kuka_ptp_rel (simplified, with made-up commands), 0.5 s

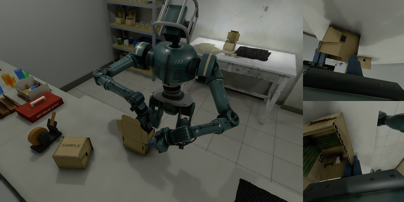R joints 82 23 -89 100 88 -68 -10, 427 31 73, 0 37 -93, -100 6 2, 2. L joints 56 34 -50 85 97 -72 -49, 531 74 106, 5 -75 -66, 100 9 -3, 0. Torso joints 492. Base. Camera 1003 312 782, -71 -34 -62, -43 90 0

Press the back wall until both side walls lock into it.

R: PTP_REL {A1 0.07, A2 -0.11, A3 0.03, A4 -0.04, A5 0.03, A6 -0.08, A7 0.07}
R: GRIP(0.0)
L: PTP_REL {A1 0.88, A2 1.16, A3 -2.58, A4 10.20, A5 -6.03, A6 6.51, A7 16.72}
